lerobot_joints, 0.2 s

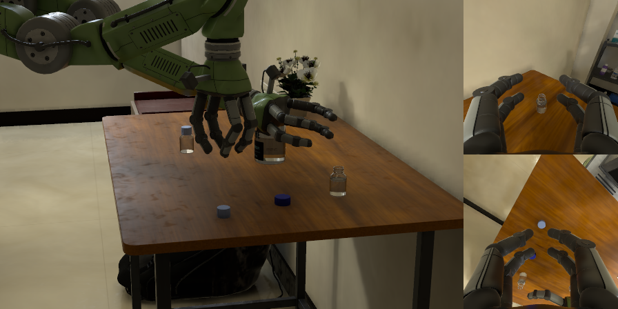R joints 20 -25 86 51 121 146 -26, 449 -333 131, 0 0 -100, -60 80 0, 22, tips 18 -19 147, 18 19 147, -18 19 147, -18 -19 147. L joints -29 9 57 4 121 -26 -23, 653 -219 120, 64 -75 -17, -76 -65 0, 58, tips 18 37 147, 18 -37 147, -18 -37 147, -18 37 146. Torso joints 667. Camera 215 -1587 481, 19 94 -28, 98 -20 -1
{"right_j1.pos": 20.0, "right_j2.pos": -24.8, "right_j3.pos": 86.3, "right_j4.pos": 50.5, "right_j5.pos": 120.9, "right_j6.pos": 146.4, "right_j7.pos": -25.8, "right_grip.pos": 17, "right_thumb_x.pos": 18.4, "right_thumb_y.pos": -18.7, "right_thumb_z.pos": 146.8, "right_index_x.pos": 18.4, "right_index_y.pos": 18.8, "right_index_z.pos": 146.8, "right_middle_x.pos": -18.4, "right_middle_y.pos": 18.8, "right_middle_z.pos": 146.8, "right_ring_x.pos": -18.4, "right_ring_y.pos": -18.8, "right_ring_z.pos": 146.8, "left_j1.pos": -29.0, "left_j2.pos": 9.3, "left_j3.pos": 56.9, "left_j4.pos": 3.8, "left_j5.pos": 120.6, "left_j6.pos": -25.7, "left_j7.pos": -22.9, "left_grip.pos": 46, "left_thumb_x.pos": 18.4, "left_thumb_y.pos": 37.2, "left_thumb_z.pos": 146.6, "left_index_x.pos": 18.4, "left_index_y.pos": -37.1, "left_index_z.pos": 146.9, "left_middle_x.pos": -18.4, "left_middle_y.pos": -37.1, "left_middle_z.pos": 146.9, "left_ring_x.pos": -18.4, "left_ring_y.pos": 36.8, "left_ring_z.pos": 146.4, "t1.pos": 667.3}

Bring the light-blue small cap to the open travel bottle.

{"right_j1.pos": 20.0, "right_j2.pos": -24.7, "right_j3.pos": 87.2, "right_j4.pos": 49.9, "right_j5.pos": 120.2, "right_j6.pos": 147.3, "right_j7.pos": -26.5, "right_grip.pos": 17, "right_thumb_x.pos": 18.4, "right_thumb_y.pos": -17.8, "right_thumb_z.pos": 146.1, "right_index_x.pos": 18.4, "right_index_y.pos": 19.2, "right_index_z.pos": 147.0, "right_middle_x.pos": -18.4, "right_middle_y.pos": 19.2, "right_middle_z.pos": 147.0, "right_ring_x.pos": -18.4, "right_ring_y.pos": -19.2, "right_ring_z.pos": 147.0, "left_j1.pos": -29.0, "left_j2.pos": 8.7, "left_j3.pos": 58.7, "left_j4.pos": 2.9, "left_j5.pos": 119.8, "left_j6.pos": -25.5, "left_j7.pos": -22.2, "left_grip.pos": 46, "left_thumb_x.pos": 18.4, "left_thumb_y.pos": 38.0, "left_thumb_z.pos": 147.0, "left_index_x.pos": 18.4, "left_index_y.pos": -37.3, "left_index_z.pos": 146.9, "left_middle_x.pos": -18.4, "left_middle_y.pos": -37.3, "left_middle_z.pos": 146.9, "left_ring_x.pos": -18.4, "left_ring_y.pos": 37.3, "left_ring_z.pos": 146.7, "t1.pos": 640.6}
